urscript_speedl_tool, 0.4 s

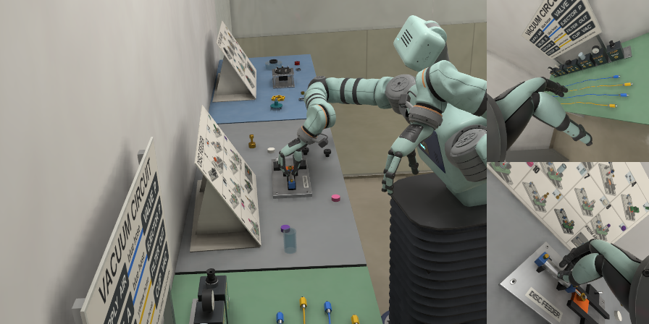R 87 864 1712, 0 100 1, -100 0 2, 4, tips 13 32 104, 20 49 105, 5 47 105. L 276 583 1094, 0 100 0, 73 0 69, 81, tips 13 10 103, 18 -89 104, 3 -90 105. Base. Camera 922, -3 43 90, 100 7 0

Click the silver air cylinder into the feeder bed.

speedl(in_tool([0.002, -0.001, 0.015, 0.00, 0.00, 0.00]), a=5) # right
rq_move(255) # right
set_thumb([0.000, 0.010, 0.000]) # right
set_index([0.000, -0.015, 0.001]) # right
set_middle([0.000, -0.009, 0.000]) # right
speedl(in_tool([0.000, 0.000, 0.000, 0.00, 0.00, 0.00]), a=5) # left
rq_move(0) # left
set_thumb([0.000, 0.000, 0.000]) # left
set_index([0.000, 0.000, 0.000]) # left
set_middle([0.000, 0.000, 0.000]) # left
set_base([0.000, 0.000, 0.000])
